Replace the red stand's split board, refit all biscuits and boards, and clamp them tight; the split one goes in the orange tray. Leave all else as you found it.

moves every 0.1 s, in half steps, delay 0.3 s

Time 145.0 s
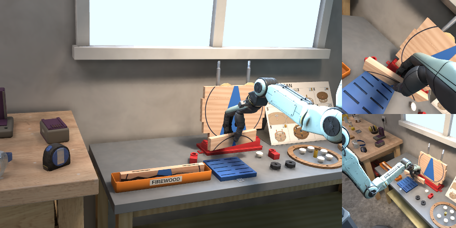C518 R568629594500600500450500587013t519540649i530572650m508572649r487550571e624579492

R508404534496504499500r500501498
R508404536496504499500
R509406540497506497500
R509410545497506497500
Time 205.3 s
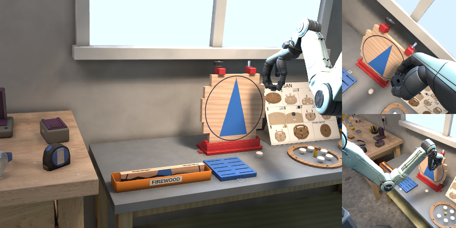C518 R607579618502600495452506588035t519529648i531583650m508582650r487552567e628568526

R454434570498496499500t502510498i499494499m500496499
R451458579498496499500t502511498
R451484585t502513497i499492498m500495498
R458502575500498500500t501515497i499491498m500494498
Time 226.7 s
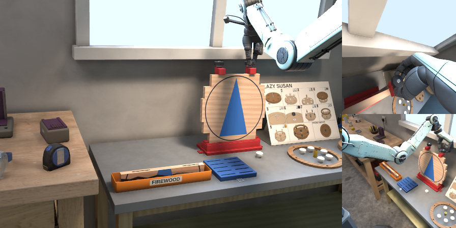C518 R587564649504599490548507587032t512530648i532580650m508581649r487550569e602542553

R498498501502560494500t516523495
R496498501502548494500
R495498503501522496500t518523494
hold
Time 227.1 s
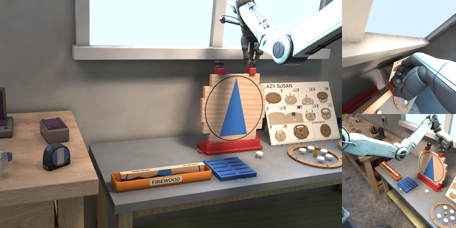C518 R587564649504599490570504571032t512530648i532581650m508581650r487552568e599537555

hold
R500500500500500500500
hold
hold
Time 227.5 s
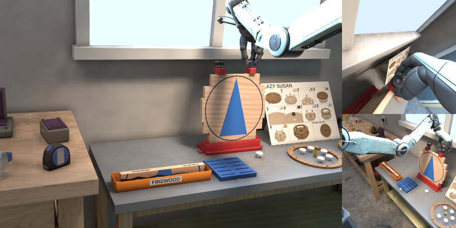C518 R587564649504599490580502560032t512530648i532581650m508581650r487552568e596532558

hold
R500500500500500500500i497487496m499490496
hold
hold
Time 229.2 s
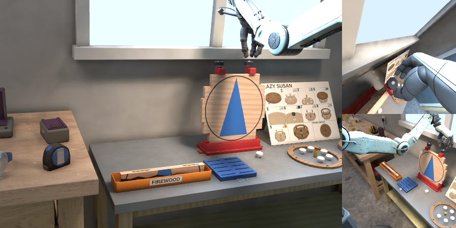C518 R587553648505600492577502564041t514526648i532586650m508585650r487551569e595531558

R509508457504466499500r500500503
R508508459504466499500
R508508459506466502500
R508508459506466502500
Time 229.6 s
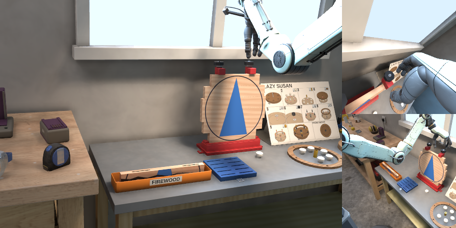C518 R588553641506600498561498579064t518515648i531598650m508598650r487548577e600546548

R509508457506466502500
R509508457506466502500
R508508459506466500500
R508508459504466499500
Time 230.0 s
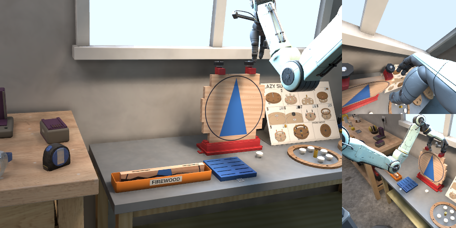C518 R590555630505600505535494594070t519511648i531600650m508600650r487548579e606557538

R510508459504466501500
R510508459506466502500
R510508459506468502500
R508508459506468502500
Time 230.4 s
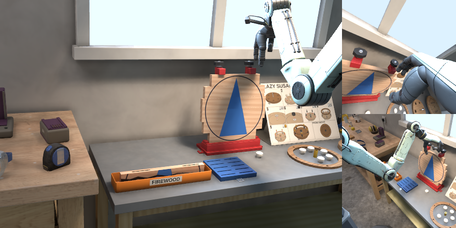C518 R592557621503599511509489599070t519511648i531600650m508600650r487548579e612565529

R508508459506468500500
R507506462506470502500
R506504473504476501500
R505504483502486501500
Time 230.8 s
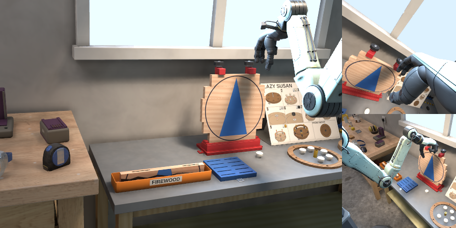C518 R594559612499599516483484597070t519511648i531600650m508600650r487548579e619571519

R502502492500494500500
hold
hold
hold
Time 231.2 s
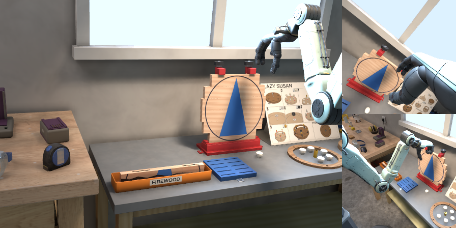C518 R595559606495598520467480592070t519511648i531600650m508600650r487548579e624574513

hold
hold
R500502500
R500504500
hold
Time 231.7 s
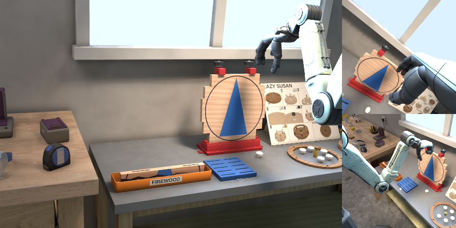C518 R595560606495598519465480592070t519511648i531600650m508600650r487548579e624574513

hold
hold
hold
hold
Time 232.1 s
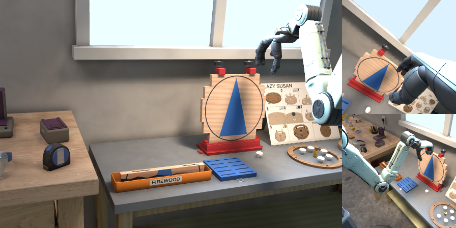C518 R595560606495598519465480592070t519511648i531600650m508600650r487548579e624574513

hold
hold
hold
hold
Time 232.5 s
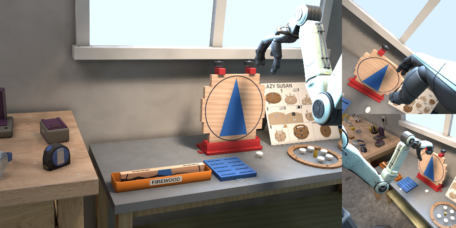C518 R595560606495598519465480592070t519511648i531600650m508600650r487548579e624574513

hold
hold
hold
hold
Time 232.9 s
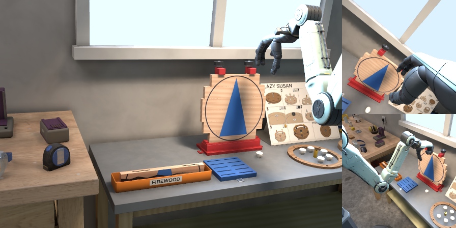C518 R595560606495598519465480592070t519511648i531600650m508600650r487548579e624574513

done
